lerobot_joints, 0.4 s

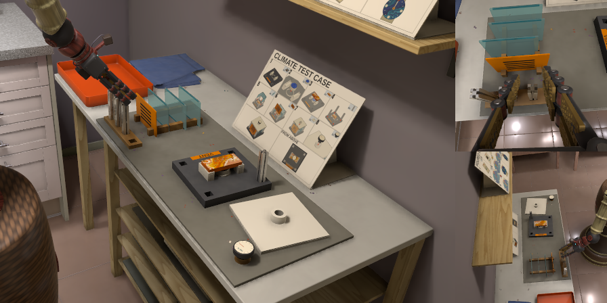R joints -58 26 41 75 -72 34 -62, 533 524 159, 64 2 -76, 3 -100 0, 39. Torso joints 299. Camera 86 -856 836, 44 73 -52, 88 -48 7
{"j1.pos": -57.9, "j2.pos": 26.1, "j3.pos": 41.3, "j4.pos": 75.5, "j5.pos": -72.4, "j6.pos": 34.0, "j7.pos": -62.2, "grip.pos": 30, "t1.pos": 299.3}

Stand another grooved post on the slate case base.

{"j1.pos": -58.4, "j2.pos": 31.2, "j3.pos": 42.6, "j4.pos": 71.4, "j5.pos": -73.6, "j6.pos": 35.3, "j7.pos": -57.4, "grip.pos": 30, "t1.pos": 299.3}
